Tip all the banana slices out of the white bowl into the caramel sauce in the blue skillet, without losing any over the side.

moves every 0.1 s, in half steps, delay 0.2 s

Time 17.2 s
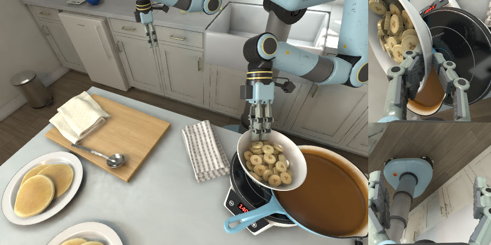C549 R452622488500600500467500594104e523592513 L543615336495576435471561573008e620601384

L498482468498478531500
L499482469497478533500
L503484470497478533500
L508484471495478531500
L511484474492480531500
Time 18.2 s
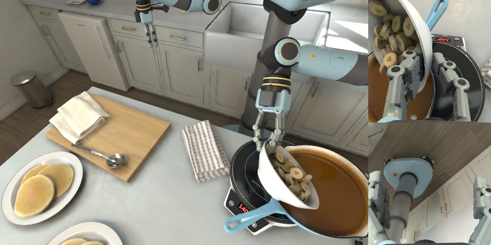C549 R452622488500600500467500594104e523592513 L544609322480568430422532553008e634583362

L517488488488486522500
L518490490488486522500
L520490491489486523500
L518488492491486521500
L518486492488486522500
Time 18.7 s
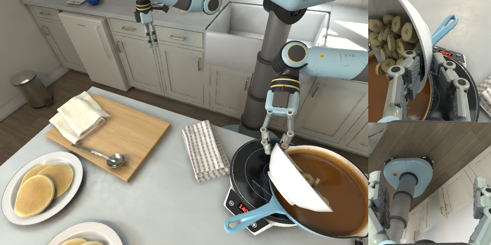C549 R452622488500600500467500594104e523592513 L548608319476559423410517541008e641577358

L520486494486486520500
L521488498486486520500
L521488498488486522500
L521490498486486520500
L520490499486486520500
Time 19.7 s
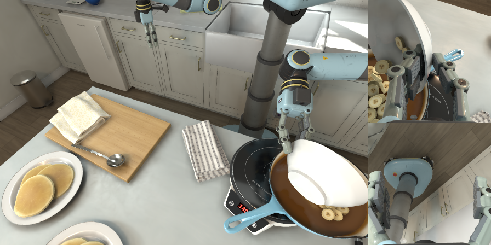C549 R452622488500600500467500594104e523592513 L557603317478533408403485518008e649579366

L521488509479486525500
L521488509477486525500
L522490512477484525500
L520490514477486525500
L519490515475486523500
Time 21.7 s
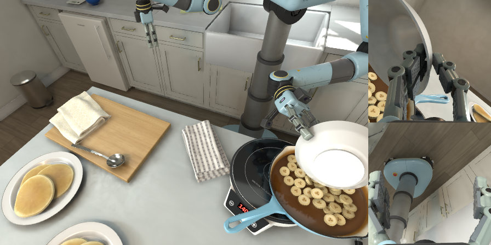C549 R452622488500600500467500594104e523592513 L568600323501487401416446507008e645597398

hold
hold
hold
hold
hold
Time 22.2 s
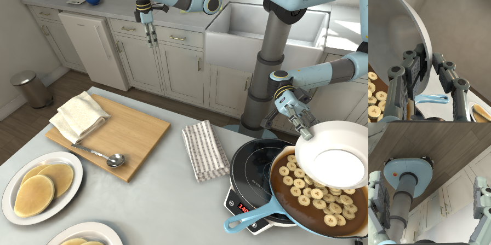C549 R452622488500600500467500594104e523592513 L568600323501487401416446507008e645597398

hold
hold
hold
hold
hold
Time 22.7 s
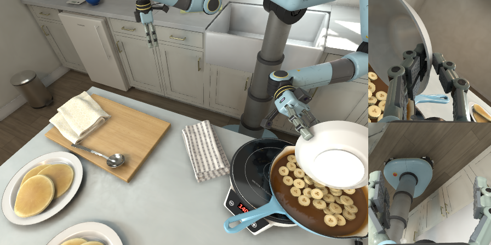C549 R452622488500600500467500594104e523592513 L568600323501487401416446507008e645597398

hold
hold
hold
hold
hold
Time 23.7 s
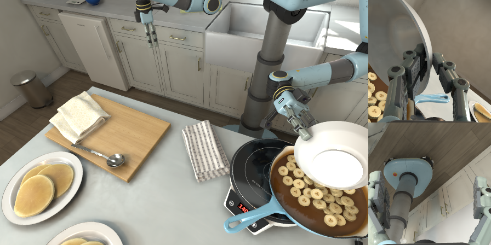C549 R452622488500600500467500594104e523592513 L567600323500487401415447507008e645597398

L428504495495516465500
L424508496495516462500
L422510498495518462500
L421510502495518462500
L421512505493520463500
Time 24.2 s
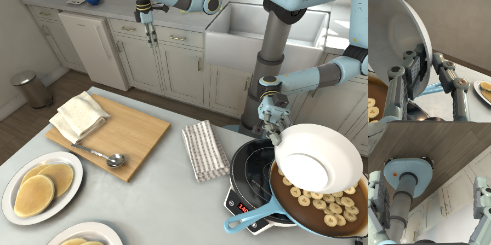C549 R452622488500600500467500594104e523592513 L549602321484485403405476520008e637601399

L420514506493520463500
L420516506493522463500
L420518509495522465500
L420520515495522465500
L420520518493522466500
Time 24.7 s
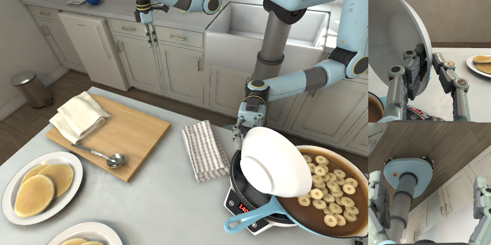C549 R452622488500600500467500594104e523592513 L530605322465488407406505535008e627604399

L421520519492524465500
L424522522492524465500
L426524523493526466500
L426524526492526468500
L427524530492526468500
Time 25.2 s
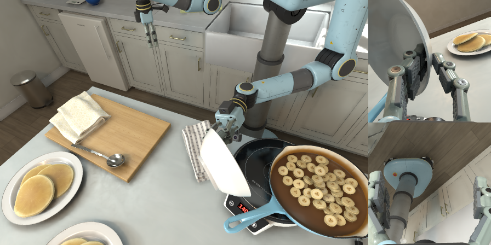C549 R452622488500600500467500594104e523592513 L508611327444498417423537552008e617605400

L430524533491526469500
L434522534491526472500
L440524534492526473500
L446522534492524473500
L451520531492524476500
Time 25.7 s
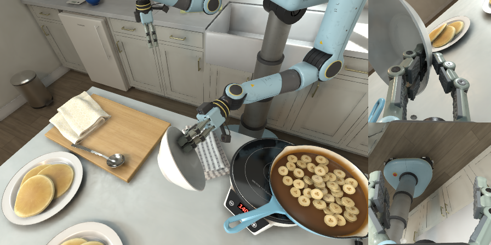C549 R452622488500600500467500594104e523592513 L492617333429509430446557562008e608606401

L457516531492522479500
L461514529492520482500
L464514529492520482500
L464514529494520483500
L467514529494520483500
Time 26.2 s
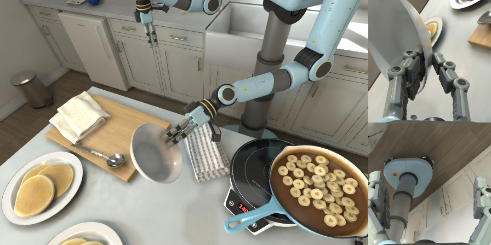C549 R452622488500600500467500594104e523592513 L479623341420521444472570566008e600606401

L468514531491520483500
L470514532491520483500
L468514533491522483500
L466514536491524480500
L464516541490526479500
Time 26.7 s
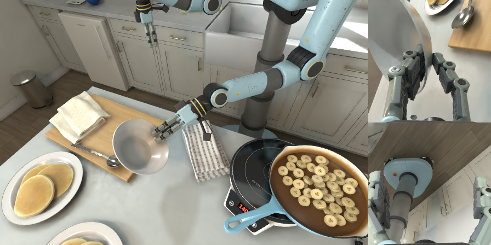C549 R452622488500600500467500594104e523592513 L469628349415532458498578563008e594605401

L463516545487528479500
L464516546487530479500
L467514546487530479500
L470514546487532479500
L473512546487532479500
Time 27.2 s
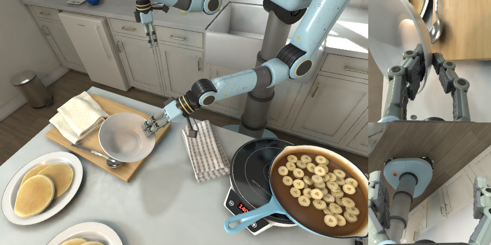C549 R452622488500600500467500594104e523592513 L461632358415544473525581553008e585603402

L474510545485532481500
L474508545484530482500
L477506542482530481500
L480504539482530481500
L481504537484532482500
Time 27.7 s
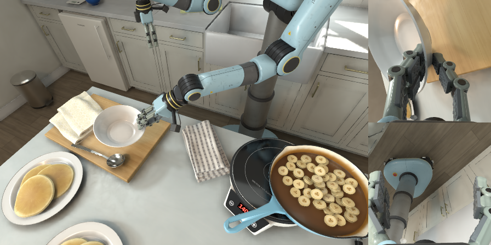C549 R452622488500600500467500594104e523592513 L453637371421560490555578529008e575600403

L483512533484530485500
L485522530485526486500
L492532520490518490500
L499538510494510497500
L503534503
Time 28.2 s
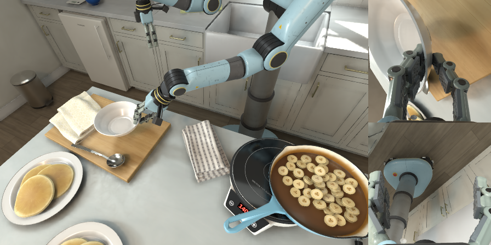C549 R452622488500600500467500594104e523592513 L448641379430572500572570502008e565594404

L503526500499500501500
L503518500
L501516501
L501508501
hold
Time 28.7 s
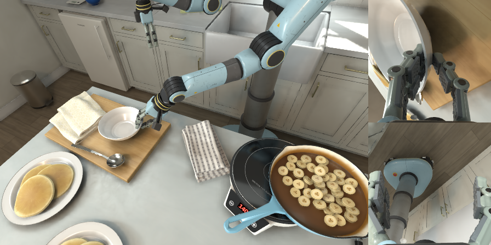C549 R452622488500600500467500594104e523592513 L447649380431573500573569498008e562593404

hold
hold
hold
L500500500501500501520
hold
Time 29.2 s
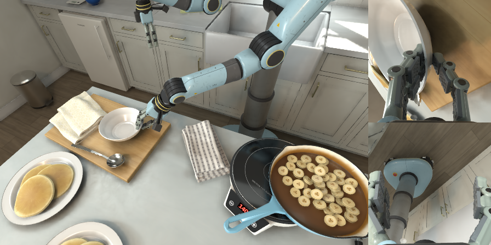C549 R452622488500600500467500594104e523592513 L447650380431573500573569498008e562593404

hold
hold
hold
hold
L506492500
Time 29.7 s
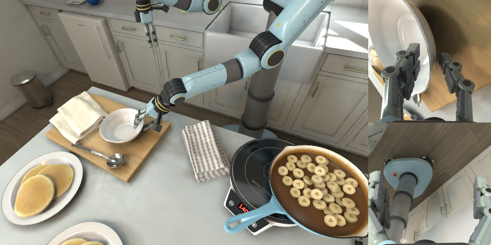C549 R452622488500600500467500594104e523592513 L447650380431572501572569499028e562592403

L514482500
L524462498
L535442500
L542424499501500501540
L544416497501500501540
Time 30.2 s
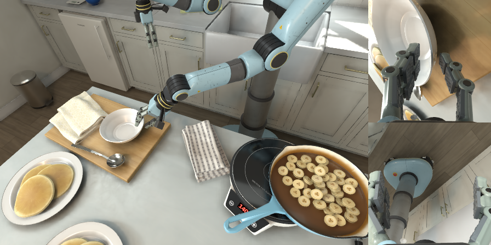C549 R452622488500600500467500594104e523592513 L451645379431572501572569499028e565595404

L540412499500500500540
L534414499500500500540
L528426499500500500540
L520446499501500499540
L511468500501500499529
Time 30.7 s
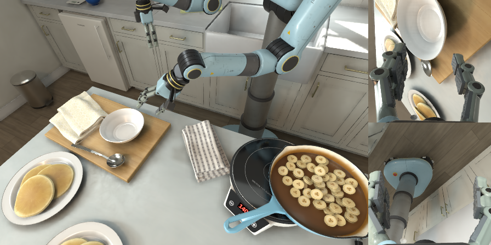C549 R452622488500600500467500594104e523592513 L461624379430572501571570499068e575600405

L504486498
hold
hold
hold
hold
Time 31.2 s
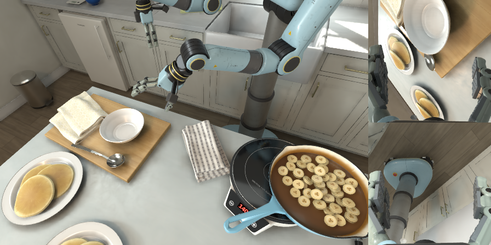C549 R452622488500600500467500594104e523592513 L464618379431572501572569499104e576600404

hold
hold
hold
hold
hold
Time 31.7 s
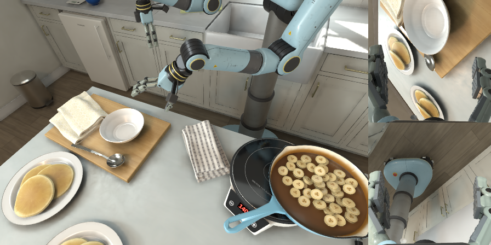C549 R452622488500600500467500594104e523592513 L464618379431572501572569499104e576600404

hold
hold
hold
hold
hold
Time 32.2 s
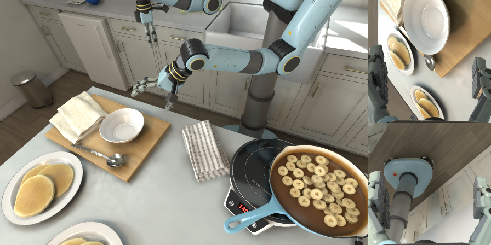C549 R452622488500600500467500594104e523592513 L464618379431572501572569499104e576600404

hold
hold
hold
hold
hold
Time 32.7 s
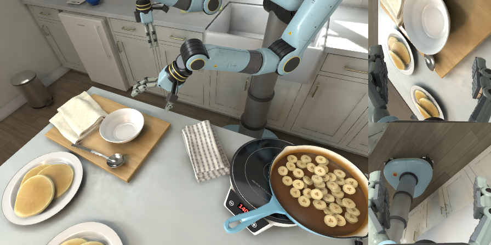C549 R452622488500600500467500594104e523592513 L464618379431572501572569499104e576600404

done
